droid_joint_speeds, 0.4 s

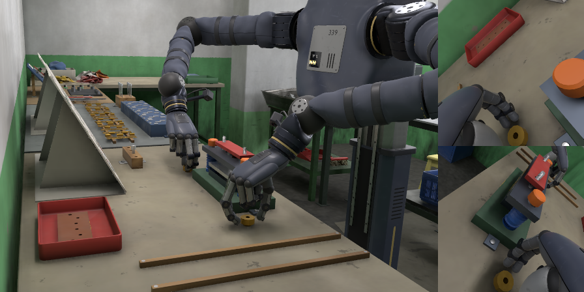R joints 89 55 -120 111 107 -31 -46, 425 -155 23, -1 0 -100, 11 99 0, 38, tips 14 21 124, 24 73 125, 6 74 126, -10 42 58, -22 41 52. L joints 64 64 -93 123 31 -55 67, 467 223 21, 0 0 -100, -98 19 0, 36, tips 15 -20 124, 24 -73 125, 6 -71 125, -10 -42 57, -22 -41 52. Torso joints 727. Base. Camera 917 945 352, -46 -86 -23, -89 46 3

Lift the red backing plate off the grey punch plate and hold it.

[0.59, 0.03, -0.09, 0.41, -0.36, -0.06, 1.11, 0.52, 0.001, 0.008, 0.000, 0.000, 0.000, 0.000, 0.000, -0.008, 0.000, 0.000, -0.002, 0.014, -0.002, -0.002, 0.007, 0.38, 0.26, 0.08, 0.22, 0.51, -0.14, -0.25, 0.60, 0.000, -0.006, 0.000, 0.000, 0.006, 0.000, 0.000, 0.000, 0.000, 0.000, -0.001, 0.011, 0.002, 0.006, 0.012, 0.000, 0.000, 0.000, 0.000]
